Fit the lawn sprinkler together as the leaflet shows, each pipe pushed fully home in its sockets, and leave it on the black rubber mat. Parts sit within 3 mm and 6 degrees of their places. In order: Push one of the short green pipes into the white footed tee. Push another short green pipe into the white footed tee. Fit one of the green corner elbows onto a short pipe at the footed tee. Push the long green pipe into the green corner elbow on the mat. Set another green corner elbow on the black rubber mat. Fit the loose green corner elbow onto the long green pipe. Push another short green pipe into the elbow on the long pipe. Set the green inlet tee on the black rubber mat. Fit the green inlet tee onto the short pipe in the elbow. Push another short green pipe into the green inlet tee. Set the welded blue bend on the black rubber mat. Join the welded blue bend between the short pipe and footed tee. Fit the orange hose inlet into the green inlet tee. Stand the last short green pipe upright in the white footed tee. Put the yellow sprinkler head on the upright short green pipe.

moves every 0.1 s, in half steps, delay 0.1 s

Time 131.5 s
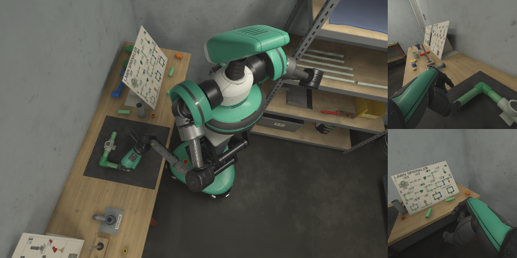C565 R550795474434564460442491581031t515515624i515578626m506544574r490540566l479539560e663737433 L428807341453588509546516588024t515480624i515426626m506457574r490460566l479460559e524744307

L502422505504558501500e618488556
L501424513505560504500e585494551
L500432522506558502500e548496532
L497438529506558502500e517496511
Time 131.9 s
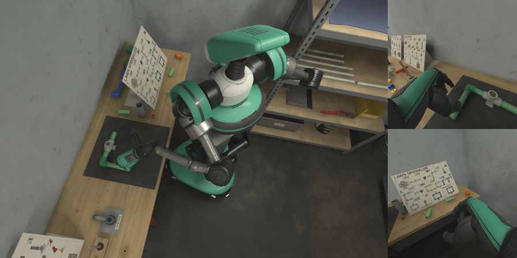C565 R550795475434564460442491581031t515515624i515578626m506544574r490540566l479539560e663737433 L429790344461587531578513561024t515480624i515426626m506457574r490460566l478461559e545738314

L496444542506560500500e494496493
L499450551506562500500e474494479
L500454558507562499500e459496469
L501460563505560498500e446512472
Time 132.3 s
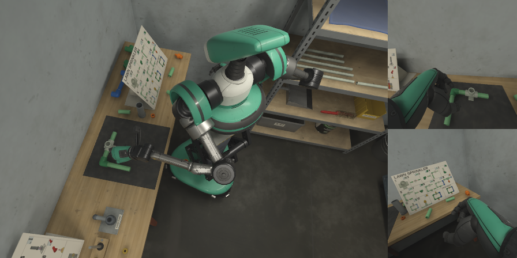C565 R550794474434564460442491581031t515515624i515578626m506544574r490540566l479539560e663737433 L429778353477585548596512524024t515480624i515426626m506457574r490460566l478461559e545737313

L500464569505560498500e434540487
L499464573506560496500e423564499
L500462575504558495500e409560501
L502460576503554497500e405542496
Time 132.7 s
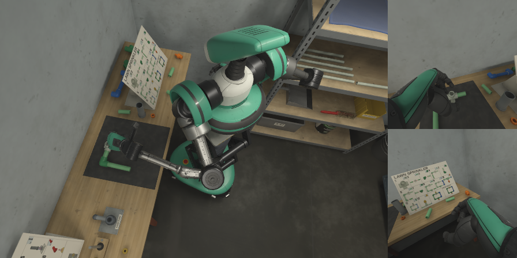C565 R550795474434564460442491581031t515515624i515578626m506544574r490540566l479539560e663737433 L430770367502583555598510481024t515480624i515426626m506457574r490460566l478461559e532744310

L503462574501548496500e403536500
L502466570501538496500e411524501
L503468564501526498500
L503474553501514498500
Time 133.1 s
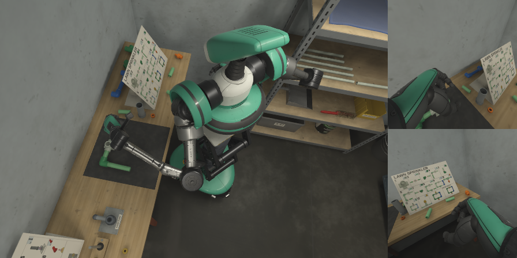C565 R550795474434564460442491581031t515515624i515578626m506544574r490540566l479539560e663737433 L431762382523582552585509449024t515480624i515426626m506457574r490460566l478461559e512752310

L503480540
L503486525502502501500
L502494512
hold
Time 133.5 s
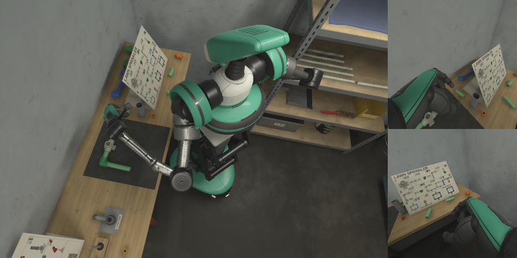C565 R550795474434564460442491581031t515515624i515578626m506544574r490540566l479539560e663737433 L432757391527582551582508443024t515480624i515426626m506457574r490460566l478461559e504751309

L500500500
hold
B501500498
B502499491
B504498480
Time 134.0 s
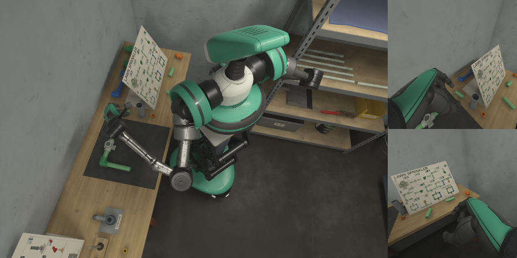C565 R550794475434564460442491581031t515515624i515578626m506544574r490540566l479539560e663737433 L432757392527582551581509443024t515480624i515426626m506457574r490460566l478461559e504751310

B506497468
B509496457
B511495447
B513494438
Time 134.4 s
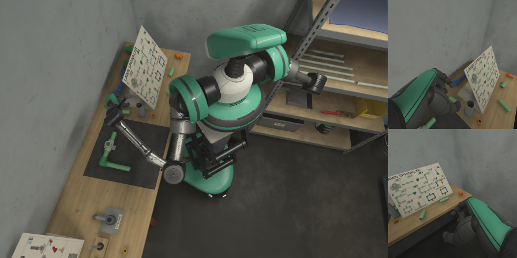C565 R558794478431564467451491587031t515515624i515578626m506544574r490540566l479539560e665737426 L431757407532582548575509435024t515480624i515426626m506457574r490460566l478461559e496751317

B514493431
B515492426
B516492422
B516492420
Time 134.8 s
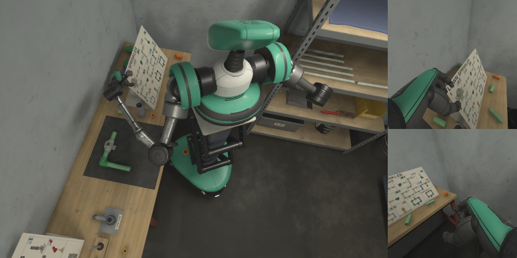C565 R573794482425564482470491595031t515515624i515578626m506544574r490540566l479539560e668737410 L436757439541582540560509421024t515480624i515426626m506457574r490460566l478461559e481751336

B516492419
B516492421
B516492424
B515492428
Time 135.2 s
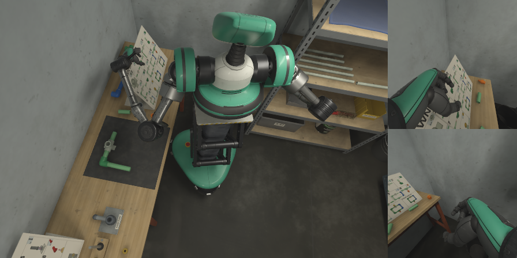C565 R592795483423564500493491599031t515515624i515578626m506544574r490540566l479539560e667737391 L448757473550582530540509409024t515480624i515426626m506457574r490460566l478461559e468751362

B513493434
B511495443
B510496453
B508496462
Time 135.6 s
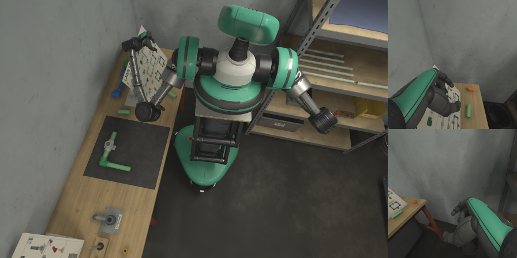C565 R607795480424564514511491599031t515515624i515578626m506544574r490540566l479539560e664737375 L464757497554582520523509403024t515480624i515426626m506457574r490460566l478461559e463751386

B506497473
B503499485
hold
hold
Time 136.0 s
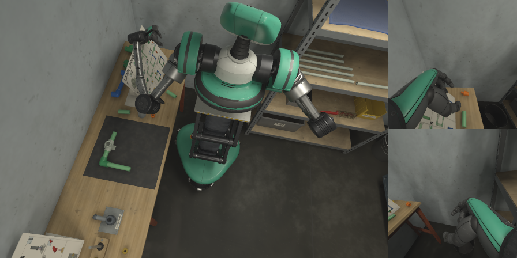C565 R612795479426564519518491598031t515515624i515578626m506544574r490540566l479539560e661737369 L471757506555582516516509402024t515480624i515426626m506457574r490460566l478461559e462751396

hold
hold
hold
hold
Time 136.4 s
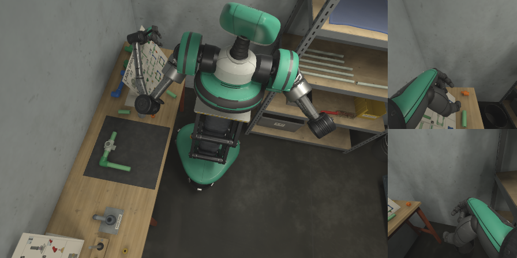C565 R612794478426564519518491598031t515515624i515578626m506544574r490540566l479539560e661737369 L470757505555582516516509402024t515480624i515426626m506457574r490460566l478461559e462751396

Le489478490
Le475454478
Le470440476
Le470438478
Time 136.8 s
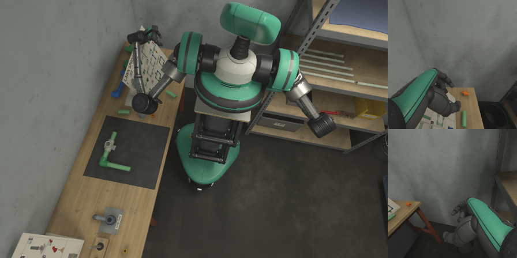C565 R612795478426564519518491598031t515515624i515578626m506544574r490540566l479539560e661737369 L470757505555582516516509402024t515480624i515426626m506457574r490460566l478461559e459747394

Le474436481
L503500501e480448489
Le490472493
hold
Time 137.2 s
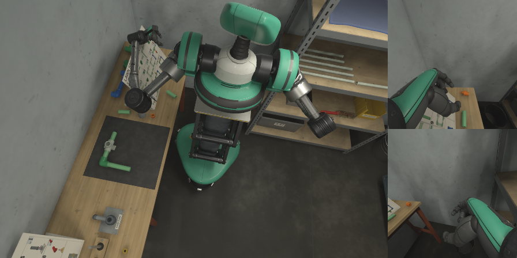C565 R612794478426564519518491598031t515515624i515578626m506544574r490540566l479539560e661737369 L470757505555582516516509402024t515480624i515426626m506457574r490460566l478461559e454734390

hold
L484496503t500504501i500496500e501516508
L465492505500502500500e502534519
L448488510498508505500t500503500e493542538
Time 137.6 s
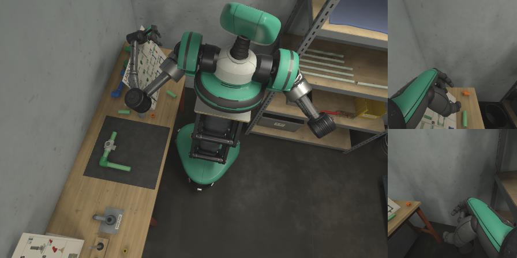C565 R612795478426564519518491598031t515515624i515578626m506544574r490540566l479539560e661737369 L468757505555582517516509402027t515483625i515424626m506457574r490460566l478461559e453734391

L434486514495516513500e479538560
L422482517490524522500e465528579
L418480517489532529500e453504587
L418480517490538535500e446472579
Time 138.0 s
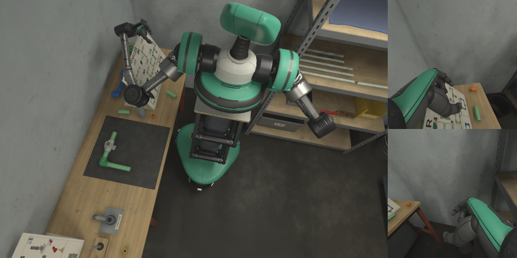C565 R612794478426564519518491598031t515515624i515578626m506544574r490540566l479539560e661737369 L453754508547588505502505400030t515484624i515422626m506457574r490460566l478461559e450742402

L422480517491542539500
L430480516494544540500
L431482513497544541500
L431484513499542542500
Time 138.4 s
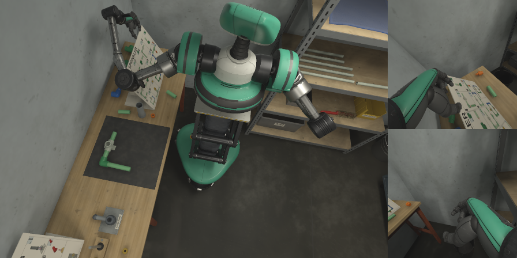C565 R612795478426564519518491598031t515515624i515578626m506544574r490540566l479539560e661737369 L436751510521597490471496404030t515484624i515422626m506457574r490460566l478461559e439734418

L431488511503542540500
L431494511505542540500e491488535
L430504510509542540500e494492527
L432522509511542539500
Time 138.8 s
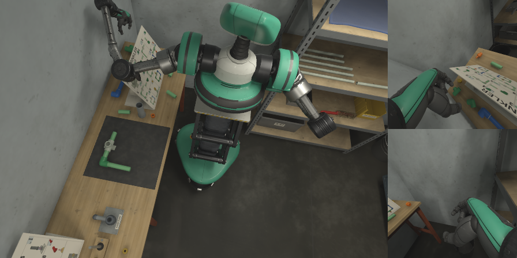C565 R612795478426564519518491598031t515515624i515578626m506544574r490540566l479539560e661737369 L420749513489599490446486417030t515484624i515422626m506457574r490460566l478461559e435728426

L435546507512540536500
L451572504513536529500
L468596501513530525500
L482616499507518516500e514528472
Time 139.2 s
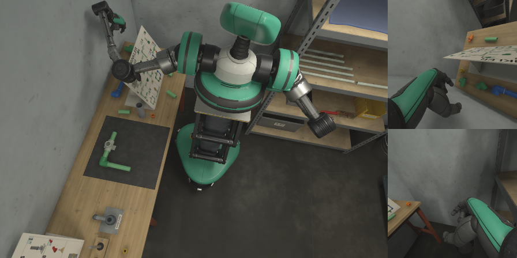C565 R612795478426564519518491598031t515515624i515578626m506544574r490540566l479539560e661737369 L407760515465594505429477433030t515484624i515422626m506457574r490460566l478461559e436729426

L494628501e511524482
L502632504e512526492
L506630508e512528503
L510620517e509524516
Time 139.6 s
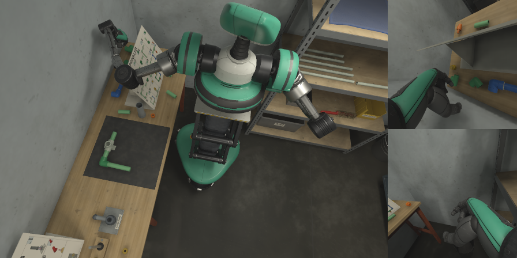C565 R612794478426564519518491598031t515515624i515578626m506544574r490540566l479539560e661737369 L406787515461592509427475437030t515484624i515422626m506457574r490460566l478461559e438735423

L513608525502498499500e507522525
L519582533e504516533
L521558537
L519536533
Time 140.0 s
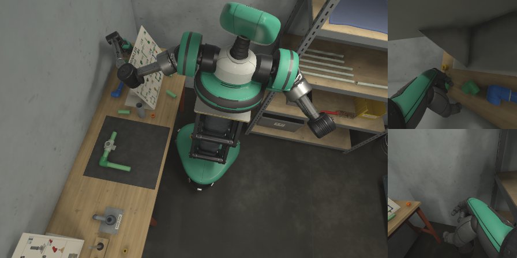C565 R612794478426564519518491598031t515515624i515578626m506544574r490540566l479539560e661737369 L409808521461592509427475436030t515484624i515422626m506457574r490460566l478461559e439739428

L515524524
L508510514
hold
hold
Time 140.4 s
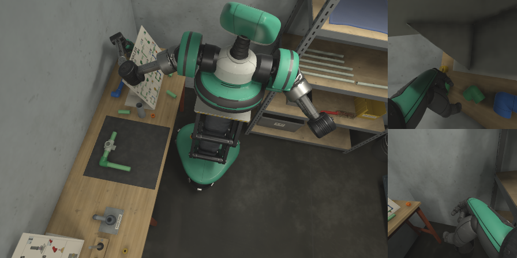C565 R612795478426564519518491598031t515515624i515578626m506544574r490540566l479539560e661737369 L411812525461592509427475436030t515484624i515422626m506457574r490460566l478461559e440741433

hold
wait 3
L493520494
L484540490
L484552490
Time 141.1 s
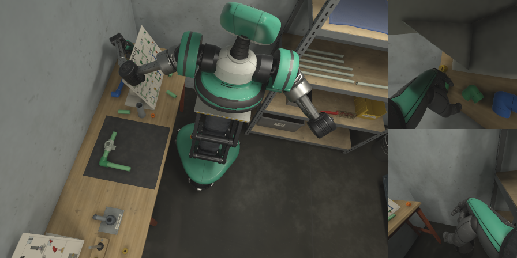C565 R612795478426564519518491598031t515515624i515578626m506544574r490540566l479539560e661737369 L410815524461592509427475436030t515484624i515422626m506457574r490460566l478461559e440741433

L488552492
L491544495502500499500
L495532498t500496500i499503500
L497520497i500504500m500500499
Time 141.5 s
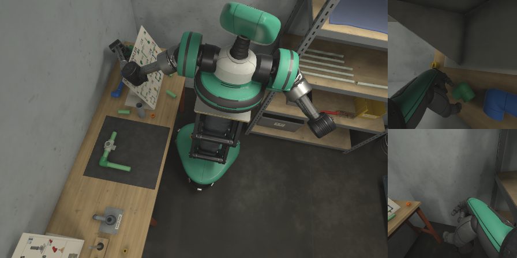C565 R612795478426564519518491598031t515515624i515578626m506544574r490540566l479539560e661737369 L408825523462592510427476436030t515484624i515422626m506457574r490460566l478461559e443745436

L497512499t501491499i501508499m501500497r500499498l501500498
Lt500496500i500504500m501500500r500499500l501500500
L500502500t500497500i500504500m500500501r500500501l500500501
Lt499498500i499504500
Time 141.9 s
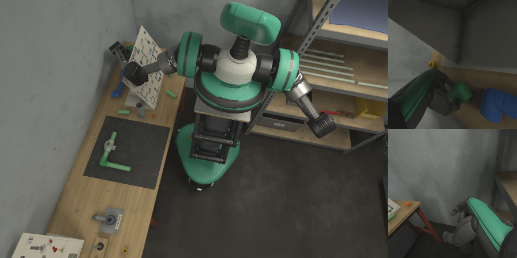C565 R612795478426564519518491598031t515515624i515578626m506544574r490540566l479539560e661737369 L407827523462592510427476436019t515477624i515429625m507457573r490459565l479461559e444747437

Lt500497500i500505500
Lt500500501i500501500
Lt501495499i501505499m500499500r500500499l501500499
Lt501490498i501510498m500500497r500500497l501500497
